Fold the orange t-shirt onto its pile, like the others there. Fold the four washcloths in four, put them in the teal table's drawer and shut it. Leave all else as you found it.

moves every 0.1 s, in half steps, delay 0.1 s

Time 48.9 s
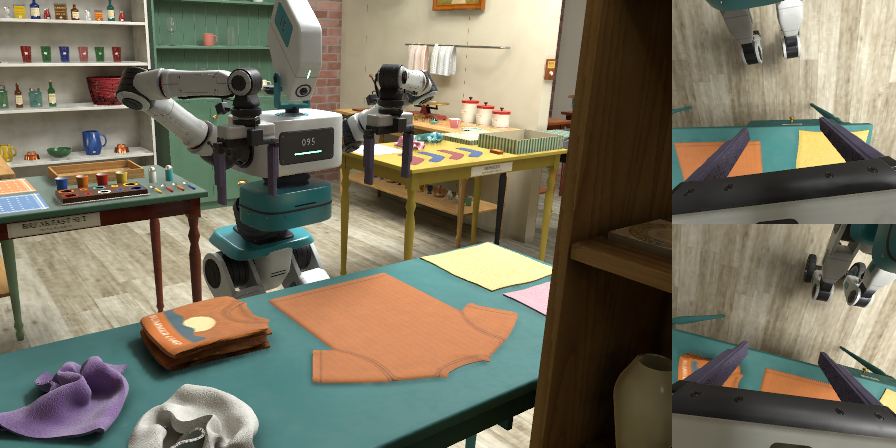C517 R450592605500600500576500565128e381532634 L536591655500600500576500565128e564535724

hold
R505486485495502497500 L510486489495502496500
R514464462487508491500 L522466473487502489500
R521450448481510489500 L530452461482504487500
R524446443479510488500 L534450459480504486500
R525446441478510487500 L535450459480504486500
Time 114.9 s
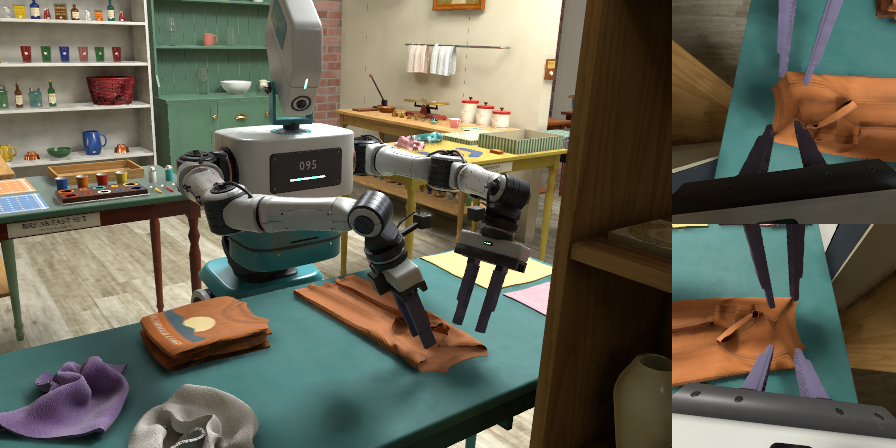C517 R542630505540591514533500406038e451578533 L565630517472591469426500567038e567575611

R497524501 L501524503
R496530498 L501532503
R496530498 L499530502
R496526498 L499526502
R497524501 L499522502
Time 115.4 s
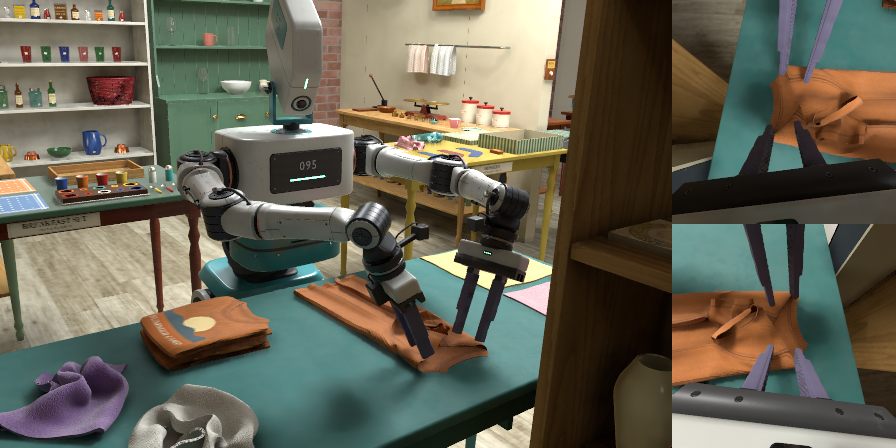C517 R541636505540591514533500406038e449581532 L565636518472591469426500567038e568578612

R500516500 L499518502
R500512500 L499512502
R500508500 L502508501
hold
R498506499 L500506500500500500500
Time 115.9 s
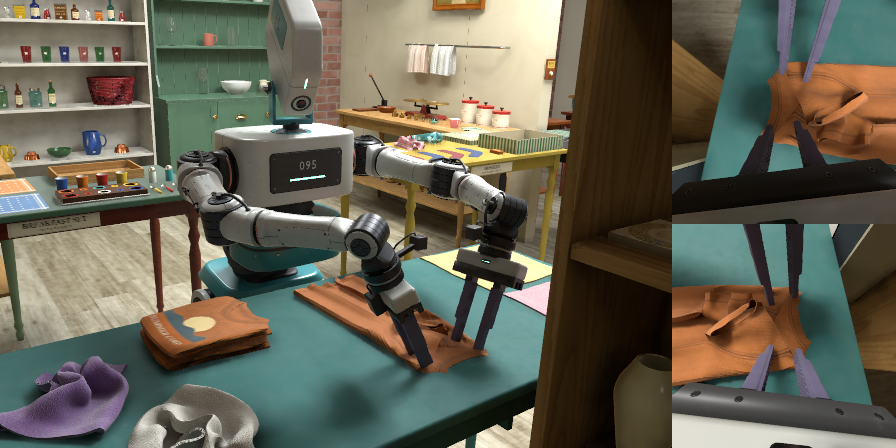C517 R541640505540591514534500406038e449583532 L565639518472591469426500567038e569580613

hold
hold
R497506505500500500493 L497506505500500500493
R496506509 L494506508
R494506513500500500493 L490506511502500501493
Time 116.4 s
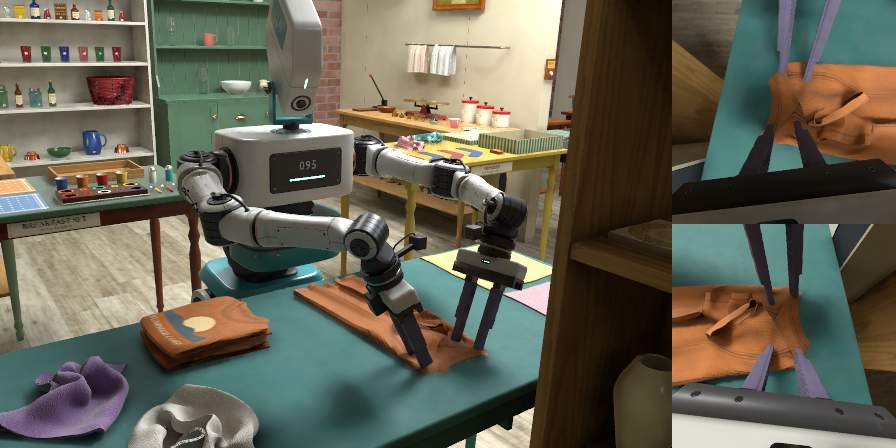C517 R541640505540590514533500406038e448584532 L565639518472591468426500567038e570580614

R496506513502500501493 L491506509502500501493
R497506510501500503493 L492506507
R498506508499500502493 L493506505500500500493
R498506504500500500493
R499506502502500501493 L499506502503500499493
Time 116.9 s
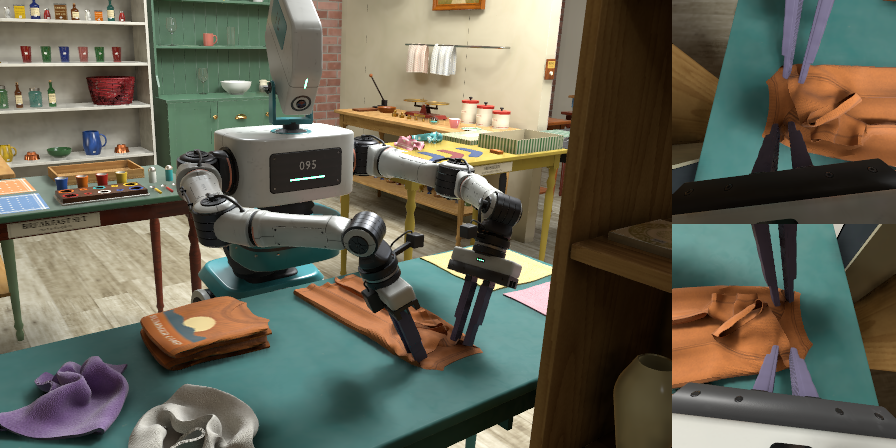C517 R540640508540591514533500406020e446584531 L563639520472590468426500567017e573581616

R500506500502500501493
R500506500500500500495 L500506500500500500497
R499506497500500500496
L501506498500500500497
R500506500499500502497
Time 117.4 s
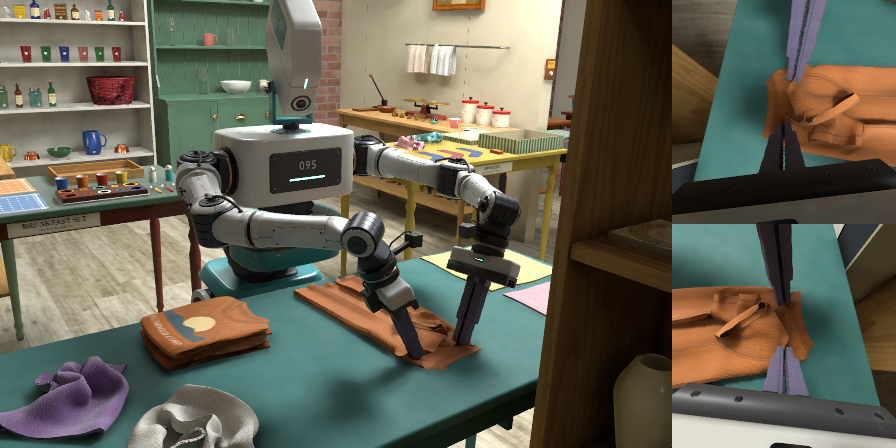C517 R540640508540590514533500406004e445584531 L562639521472591468426500567004e574581617

R500506500
hold
hold
R499482502496500498500 L498482504497502496500
R496458507491498496500 L496460507492502494500
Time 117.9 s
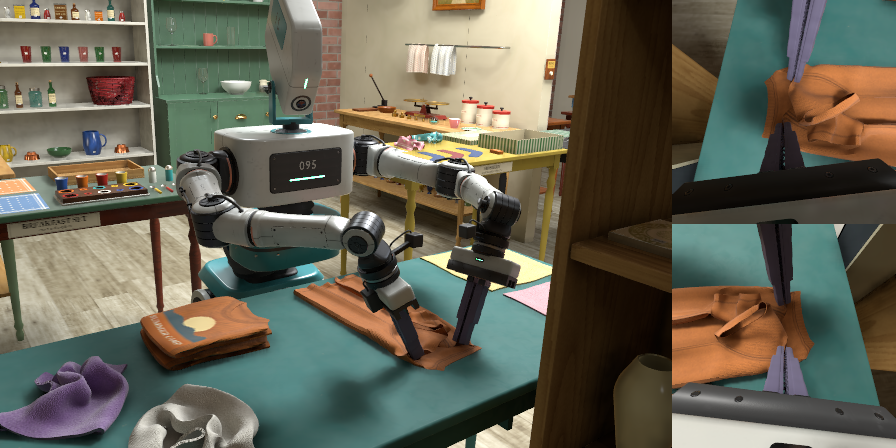C517 R540639509540591514533500406003e445584531 L562639521472591468426500567003e573581616

R492448512488496492500 L491446513488504492500
R489452517487496491500 L487450518488504492500
R485458522487496491500 L481456524487504491500
R482462527485496490500e446484492 L478460531485504490500
R478470531485496490500e442484492 L479466534485506490500
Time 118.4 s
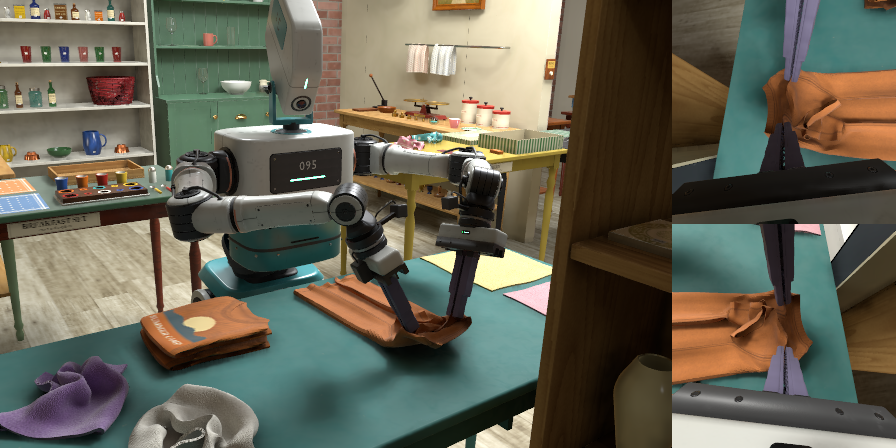C517 R537627513547588504536485408003e435580528 L559627525479589459429515569003e582575626

R477476533485494490500e445490493 L476474535485506490500
R476484535484494492500 L474482539484506488500
R475486537482494491500 L474484540484506488500
R474490539480494490500 L471488541484506488500e521488544
R475492537483494489500 L472492540486506488500e518492540
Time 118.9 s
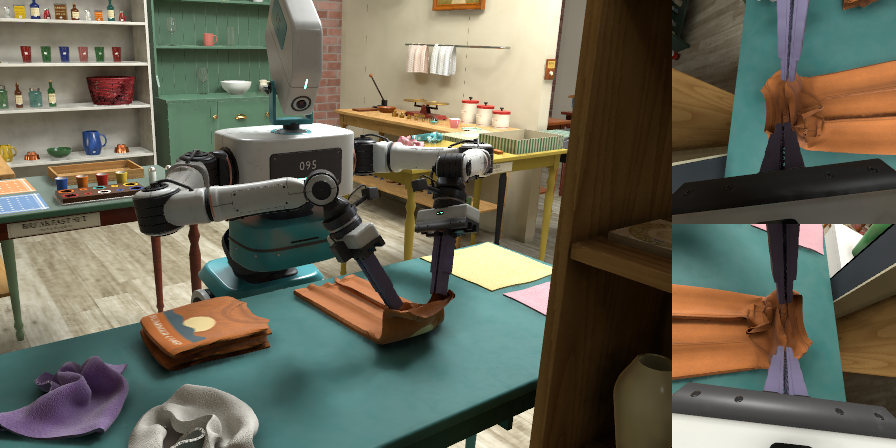C517 R530622522555583492538467414003e420578527 L552620536486583446435533568003e590573639

R484496523490496493500 L482496527490504493500e509496522
R496500509 Le503496508
R502502501
hold
hold
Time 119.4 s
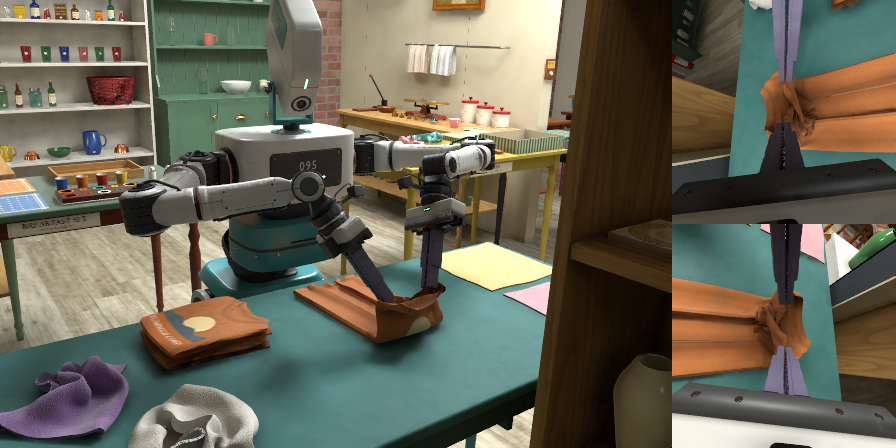C517 R527621526559580488538460417003e414578527 L549620540489580442438540567003e592571645

hold
B496500500
B484500500
B468500500
B455500500
B448500500
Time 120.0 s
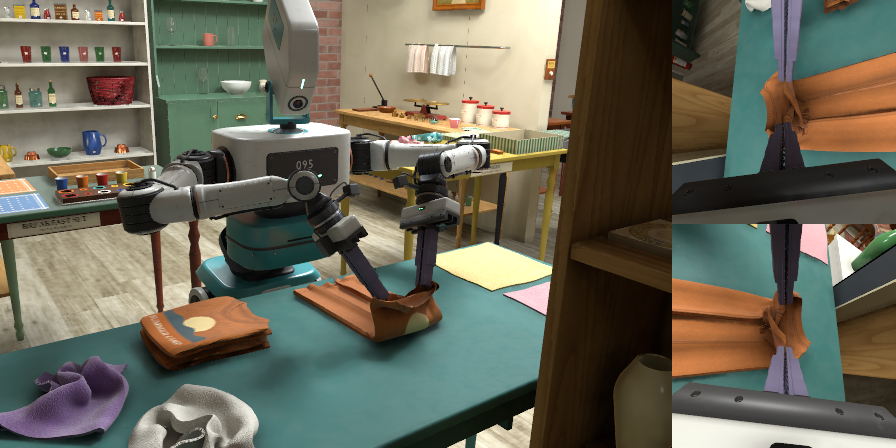C517 R524621532558580489538460417003e410578533 L545620545488581442438540568003e589571650

B447500499
B453500499
B465500500
B481500500
hold
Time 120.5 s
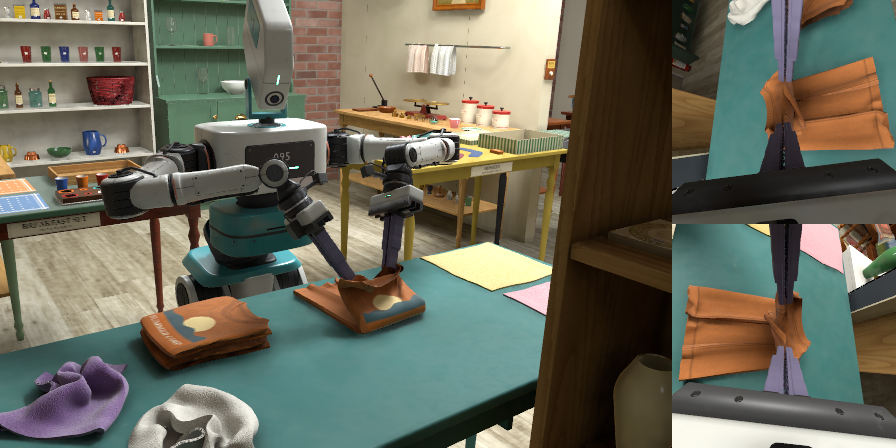C517 R509620553559580488538459417003e395578554 L530619567489580441438541567003e574571672

hold
hold
hold
hold
hold
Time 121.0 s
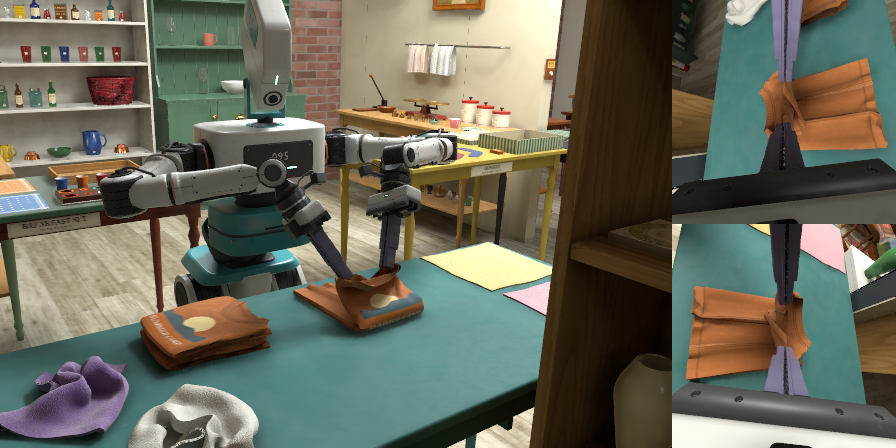C517 R508621554559580488538460417003e395578555 L530620567489581442438540568003e573571672

R491502513491498496500 L489504517492502494500
R482504527481496493500 L482506533484504488500
R477508533478496491500 L476508540481504484500
R478512531480496490500 L477512538483504485500
R479514530480494490500 L476516535485504486500
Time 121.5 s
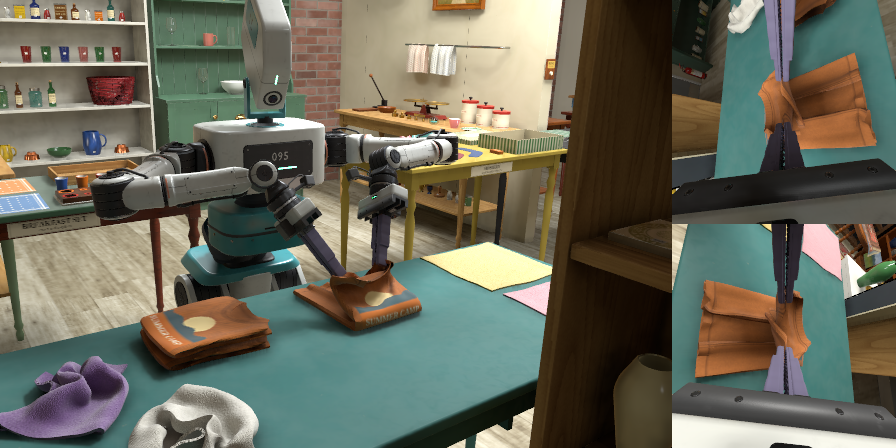C517 R504622559563575480537447424003e390579556 L525621574494574433444553564003e575572678

R479516530479494492500 L477516533484504488500
R479520530481496493500 L478522531484504488500
R479524530482498491500 L479528530486504487500
R481528526484498492500 L480530528486504487500
R481532524484496492500 L481532526486504487500
